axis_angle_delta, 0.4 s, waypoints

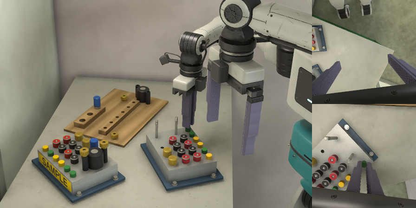R 290 -396 88, 0 -1 -100, -83 -56 0, 13. L 437 57 343, 0 0 -100, 0 100 0, 128. Base. Camera 946 826 894, -36 -80 -47, -91 40 1

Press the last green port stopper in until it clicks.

right position: -0.1 -0.1 -0.3; rotation: -0.05 0.97 0.22 0.1; gripper: 0.0
left position: 0.0 0.0 0.0
base: 0.0 0.0 0.0
